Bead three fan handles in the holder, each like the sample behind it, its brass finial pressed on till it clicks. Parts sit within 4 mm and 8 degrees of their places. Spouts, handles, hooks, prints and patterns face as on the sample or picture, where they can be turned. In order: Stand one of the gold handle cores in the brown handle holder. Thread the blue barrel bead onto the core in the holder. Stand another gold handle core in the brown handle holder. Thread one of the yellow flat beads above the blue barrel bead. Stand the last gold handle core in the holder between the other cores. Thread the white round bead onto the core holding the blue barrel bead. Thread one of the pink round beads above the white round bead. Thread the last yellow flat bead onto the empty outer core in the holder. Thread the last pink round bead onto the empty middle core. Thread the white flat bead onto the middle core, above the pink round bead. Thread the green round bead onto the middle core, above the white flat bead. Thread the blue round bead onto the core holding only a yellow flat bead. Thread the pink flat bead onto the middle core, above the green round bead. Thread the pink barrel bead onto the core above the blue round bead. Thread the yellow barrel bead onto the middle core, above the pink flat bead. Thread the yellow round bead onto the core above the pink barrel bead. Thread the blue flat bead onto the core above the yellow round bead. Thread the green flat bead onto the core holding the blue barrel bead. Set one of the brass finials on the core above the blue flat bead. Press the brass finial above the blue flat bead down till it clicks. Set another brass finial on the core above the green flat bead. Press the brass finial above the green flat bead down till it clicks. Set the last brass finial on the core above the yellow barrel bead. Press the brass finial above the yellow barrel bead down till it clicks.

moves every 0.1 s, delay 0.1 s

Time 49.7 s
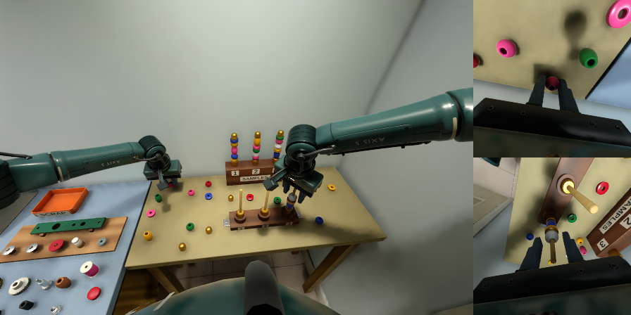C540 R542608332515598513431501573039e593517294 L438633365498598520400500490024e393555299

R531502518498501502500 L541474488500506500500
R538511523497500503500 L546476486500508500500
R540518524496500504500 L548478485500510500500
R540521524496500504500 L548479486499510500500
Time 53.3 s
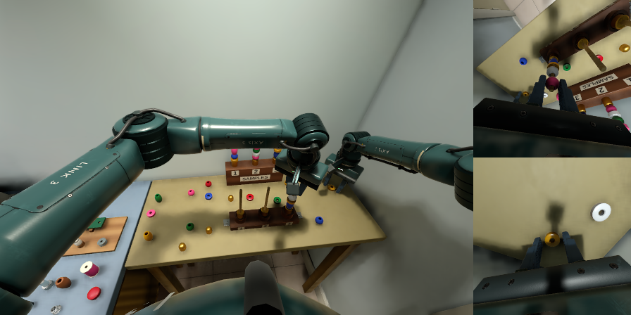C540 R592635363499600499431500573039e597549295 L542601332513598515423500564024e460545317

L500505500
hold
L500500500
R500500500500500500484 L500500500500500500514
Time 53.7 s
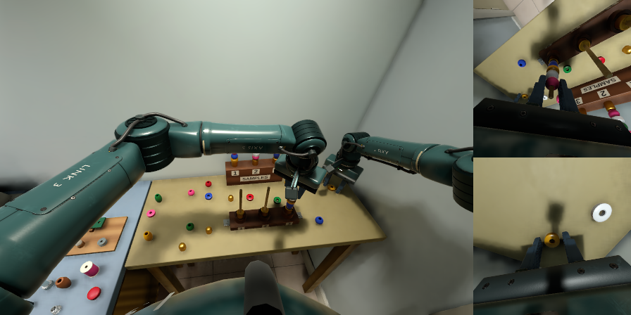C540 R592636363499600499431500573039e597549295 L542604332513598515423500564024e460547317

hold
hold
hold
R500495500 L500495500
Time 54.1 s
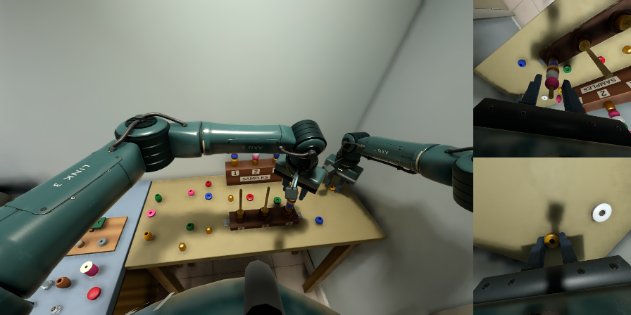C540 R592636363499600499431500573027e597549295 L542604332513598515423500564038e460547317

R500487500500500500494 L499486500
R496475498 L496477501500499500500
R488463496e510469496 L490470503500498500500
R479458492 L480471506500497500500
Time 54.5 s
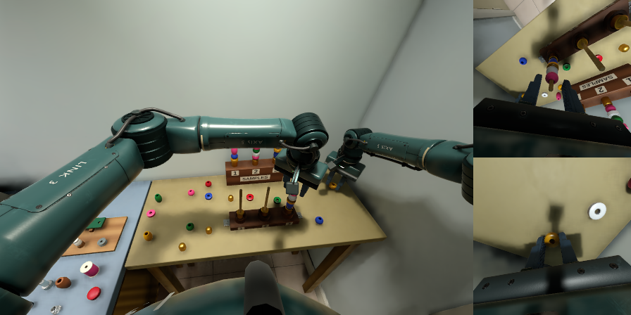C540 R591630362499600499431500573027e599546294 L541599333513598515423500563038e459544318

R471460489 L469480508499494501500
R465465486 L459493511498491502500
R460469484 L454505513497489502500
R458474483 L451513514497487502500
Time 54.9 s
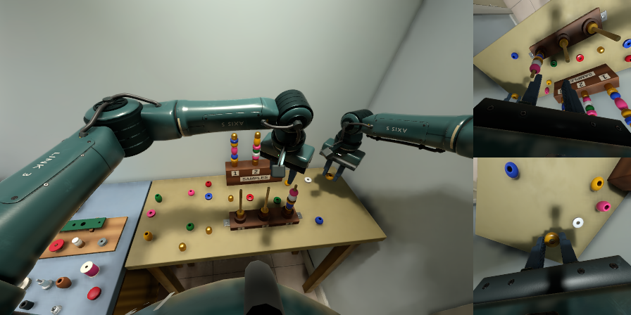C540 R580614358500600500431500573027e602532292 L529591336510598515417500556038e449539319

R456477483 L451519514496486502500
R455479483 L452522514496485502500
R454479483 L452523513496485502500
R455479483 L452522513496484501500
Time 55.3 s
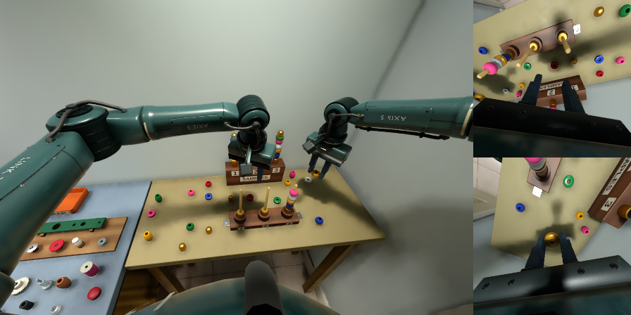C540 R562604351500600499431500573027e601524291 L509598342505599512408500539038e433543319

R455480482e483481505 L453522513496484501500
R454480482e480482506 L453523513496485501500
R454480482 L454523513496485501500
R455480482 L454523512496486501500
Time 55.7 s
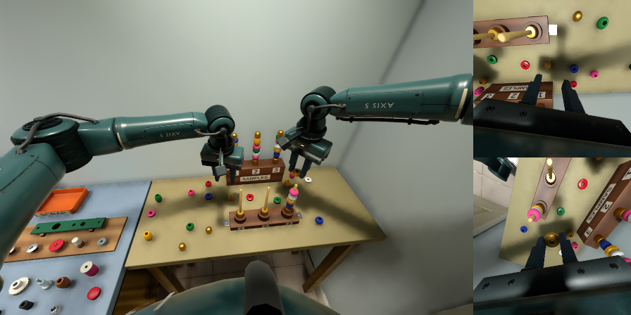C540 R545596344500600499432500573027e594517294 L491606347502600507402500520038e419547315

R455480482 L454523512497487500500
R454481483 L455524512497489500500
R453482482 L456525513498490500500
R455486482e469488506 L465524511498493500500
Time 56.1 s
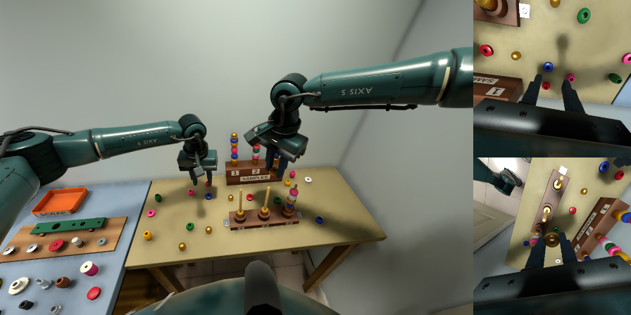C540 R523586336500600499432501573027e584512297 L469617353500600501400500498038e408551310

R457491483e469490505 L476519507499496500500
R466498487 L487513503500498500500
R478505492 L495506501
R489508496
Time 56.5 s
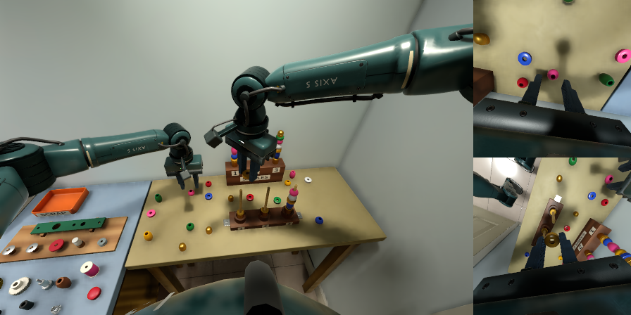C540 R506583329500600499431501573027e572508299 L458625356501600499400501490038e404554307

hold
hold
hold
R500510500 L500504500
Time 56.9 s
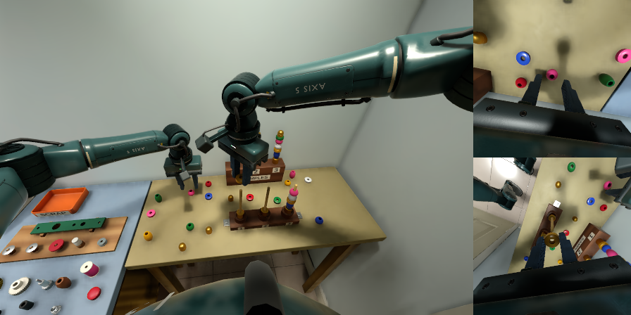C540 R503585328500600499432501573027e569509300 L458626356500600500400500490038e404554307

R500520500 L500508500
R500523500 L500510500
R501519500 L501509500
R501515500 L501508500
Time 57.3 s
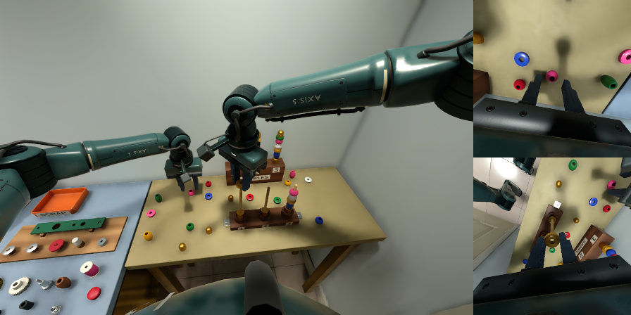C540 R503590328500600499432501573027e569512301 L458628356500600500400500490038e404555307

R500512500 L500508500
R500516500 L500508500
R500521500 L500507500
R500526500 L500505500
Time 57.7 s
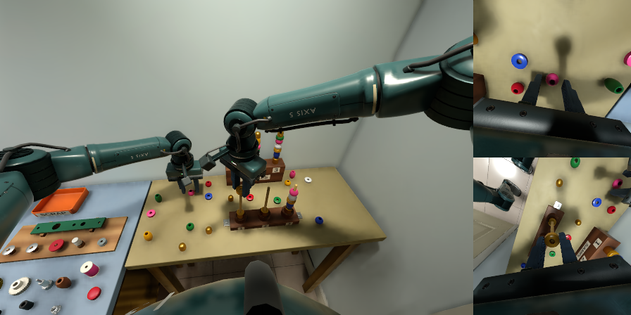C540 R503597328500600499431501573027e568516302 L458632356501600500400500490038e405557307

R500528500 L500504500
R500528500e493512504 L500503500
R500526500 L500503500
R500521500 L500503500
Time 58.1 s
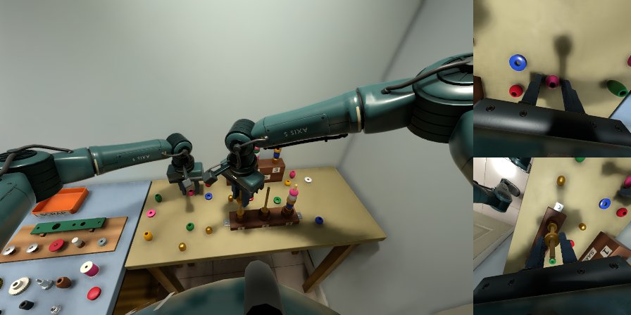C540 R503609328500600499432501573027e566521304 L458633356500600500400500490038e405558307

R500515500
R500508500 L500501500
hold
hold
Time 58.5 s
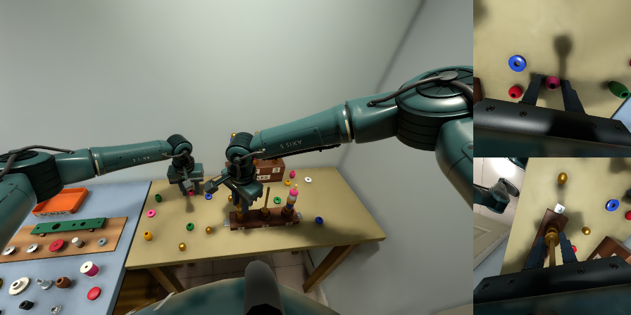C540 R503615328500600499431501573027e565525305 L458634356500600500400500490038e406558307

R500499500500500500514 L500500500500500500482
hold
hold
hold
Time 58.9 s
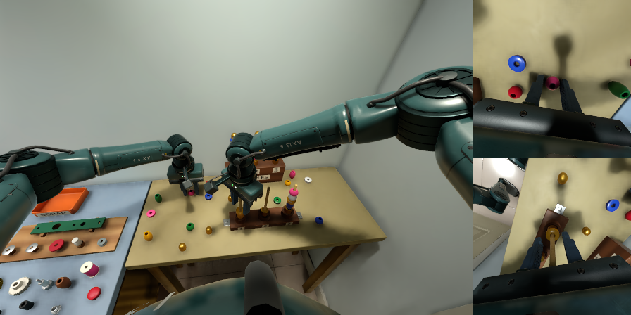C540 R503616328500600499431501573041e565525305 L458634356500600500400500490027e406558307

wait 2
R500499500 L500499500500500500494
R500491501 L500496500
R501479501 L500492500
R504465502 L504486499
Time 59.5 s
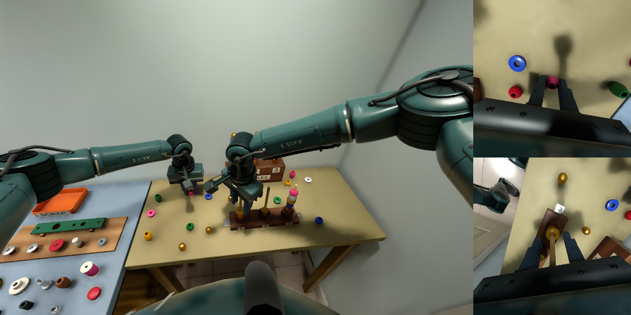C540 R503614328500600499432501573041e566524305 L458634356500600500400500490024e405558307

R508455505500499499500 L509482497
R516455511501499499500 L516479494
R524464516501498499500 L521479491
R534479522501497498500 L526478489
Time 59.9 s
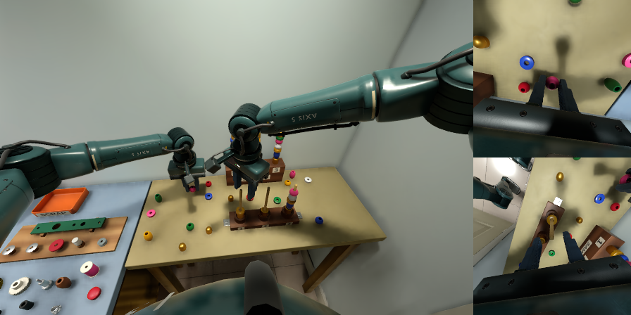C540 R507597331501600500431501572041e571516302 L462627355501600500400501490024e406555308

R540492526502496498500e521496493 L529478488
R544505529503496497500 L531478488
R545513530503495497500 L531478488
R545519529503494497500 L532479487
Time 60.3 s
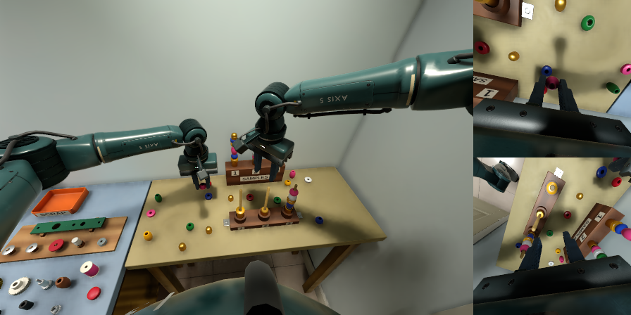C540 R523592341503600503427500569041e580514299 L473617350500600500400500490024e410552311

R544522529504494497500 L533479487
R544522529504495497500 L535478486
R544523529504495497500 L536477486
R543523529504494497500 L538476485
